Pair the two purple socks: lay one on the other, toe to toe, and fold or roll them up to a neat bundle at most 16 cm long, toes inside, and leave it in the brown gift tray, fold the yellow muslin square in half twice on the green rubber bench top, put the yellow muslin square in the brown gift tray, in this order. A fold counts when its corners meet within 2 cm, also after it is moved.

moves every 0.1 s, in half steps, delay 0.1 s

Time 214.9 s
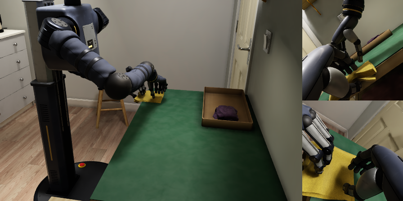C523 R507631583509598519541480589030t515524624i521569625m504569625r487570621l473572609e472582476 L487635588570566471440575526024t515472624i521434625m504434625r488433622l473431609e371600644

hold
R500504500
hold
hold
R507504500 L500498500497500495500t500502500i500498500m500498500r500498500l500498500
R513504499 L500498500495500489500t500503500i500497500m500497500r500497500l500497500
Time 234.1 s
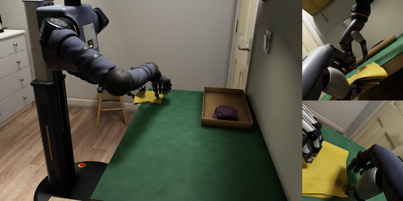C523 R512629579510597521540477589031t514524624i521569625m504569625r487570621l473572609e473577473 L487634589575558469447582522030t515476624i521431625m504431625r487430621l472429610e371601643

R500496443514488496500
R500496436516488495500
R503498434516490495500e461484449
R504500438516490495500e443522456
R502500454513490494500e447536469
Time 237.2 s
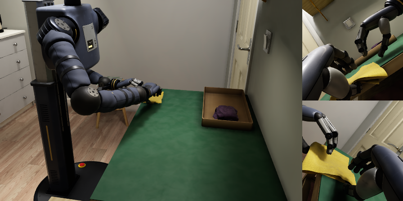C523 R501630569521581556528441576030t515524625i521569625m504569625r487570621l473572609e450585456 L487634588575558469447582522030t515476624i521431625m504431625r487430621l472429610e371601643

R500506522
R502504518
R505502516
R507502515
R504504510
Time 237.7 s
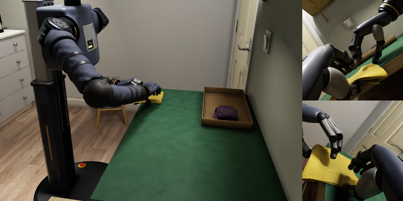C523 R501632575521581555528441576030t515524625i521569625m504569625r487570621l473572609e458582460 L487634588575558469447582522030t515476624i521431625m504431625r487430621l472429610e371601643

R502504503
R502504499
R503504501
R507504500
R512502500
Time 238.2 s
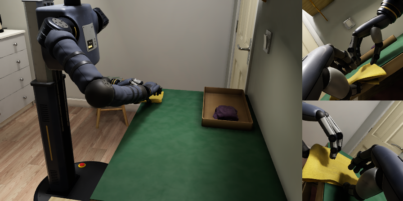C523 R501632576521581555528441576029t516525624i521569625m504569625r487570621l473572609e459582461 L486634588575558469447582522030t515476624i521431625m504431625r487430621l472429610e371601643

R516502499 L500500500
R516502499t498498500
R515502498t498497500
R515502498t497497500
R515502498t497496500
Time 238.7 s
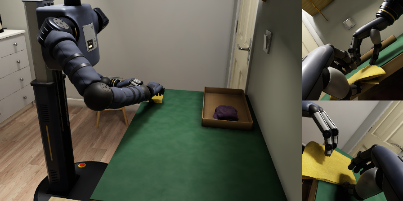C523 R505632576520581555528441576028t516526624i521569625m504569625r487570621l473572609e458586462 L486634588575558469447582522030t515476624i521431625m504431625r487430621l472429610e371601643

R515500498
R510500501t497496501
Rt497496501
hold
hold
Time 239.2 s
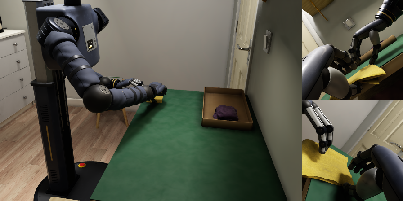C523 R508632575520581555528441576030t515525624i521569625m504569625r487570621l473572609e457588463 L486634588575558469447582522030t515476624i521431625m504431625r487430621l472429610e371601643

R501490497t497496501
R501478494
R502478489498498501500t500499500
R504486481494498502500t502502499
R508490469489498505500t502503499
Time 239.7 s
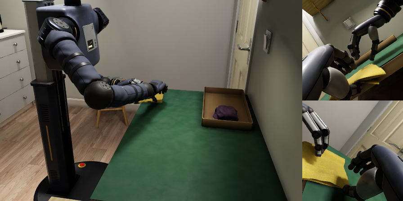C523 R508629574520582554528442577033t513522625i521569625m504569625r487570621l473572609e458584461 L487634588575558469447582522030t515476624i521431625m504431625r487430621l472429610e371601643

R514492455484496505500
R520494442478494507500e510444479
R521496437475492509500e512442481
R516496459483496506500
hold
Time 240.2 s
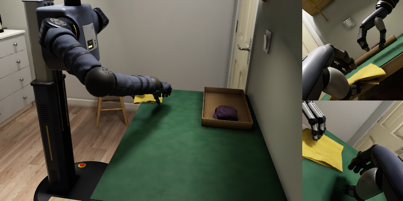C523 R512627560513591540527458587030t515524624i521569625m504569625r487570621l473572609e461570456 L487634588575558469447582522030t515476624i521431625m504431625r487430621l472429610e371601643

R500500500
hold
hold
hold
R477504519514502496500
R455508541525506491500
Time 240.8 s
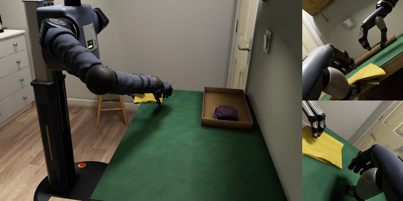C523 R512627559513591540527458587030t515524624i521569625m504569625r487570621l473572609e462568455 L487634588575558469447582522030t515476624i521431625m504431625r487430621l472429610e371601643

R451510546525506491500
R461508544521506492500
R471510540514504496500
R481508538
R491506534
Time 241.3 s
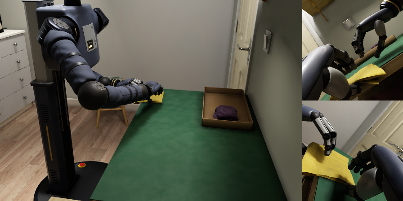C523 R502630571520581555528442576030t515524624i521569625m504569625r487570621l473572609e455582457 L486634588575558469447582522030t515476624i521431625m504431625r487430621l472429610e371601643

R499506529
R502506522
R502504515
R502506506
R501510502
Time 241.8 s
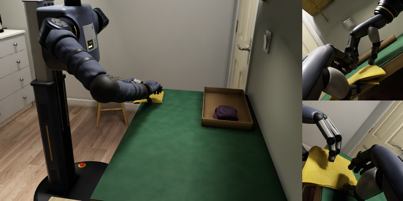C523 R502631578520581555528442576030t515524624i521569625m504569625r487570621l473572609e463578462 L487634588575558469447582522030t515476624i521431625m504431625r487430621l472429610e371601643

hold
hold
hold
R502502506t500498501
R503502512
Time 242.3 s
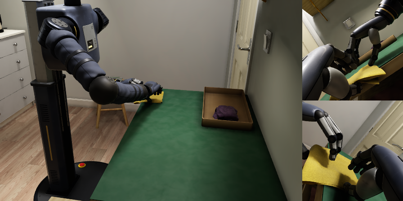C523 R502632578520581555528442576029t515526624i521569625m504569625r487570621l473572609e463580462 L486634588575558469447582522030t515476624i521431625m504431625r487430621l472429610e371601643

R505502516
R505502516t501497501
R505502516
R505502516t501496501
R504504517
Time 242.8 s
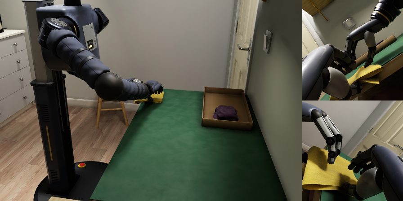C523 R503632581520581555528442576029t515526624i521569625m504569625r487570621l473572609e467578465 L486634588575558469447582522030t515476624i521431625m504431625r487430621l472429610e371601643

R504504514
R502504511t500496500
R500502504
R500490500
R501478497
